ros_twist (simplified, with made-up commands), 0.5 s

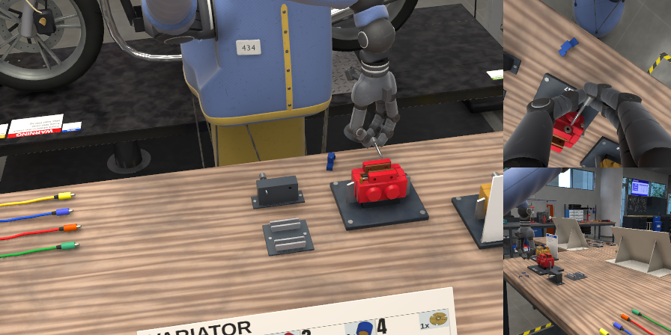R 564 172 102, 0 0 -100, -43 90 0, 0, tips 0 -12 176, 15 3 175, -15 16 178. Camera 1875 -271 1034, -80 9 -59, 16 99 -6

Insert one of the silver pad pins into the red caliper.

twist: {linear: {x: 0.028, y: -0.004, z: -0.001}, angular: {x: 0.00, y: 0.00, z: 0.00}}
gripper: {position: 0.000}
thumb: {thumb_x: 0.000, thumb_y: 0.000, thumb_z: 0.000}
index: {index_x: 0.000, index_y: 0.000, index_z: 0.000}
middle: {middle_x: 0.000, middle_y: 0.000, middle_z: 0.000}
